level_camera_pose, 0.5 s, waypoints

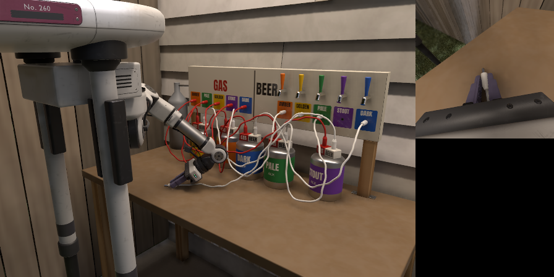R -146 522 1198, -83 55 -1, -8 -10 99, 14. Base. Camera 539, 0 27 96, 100 1 0
R463630550417555499492490599014 B500500500

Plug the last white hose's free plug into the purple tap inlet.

R468621548428569491478489597000
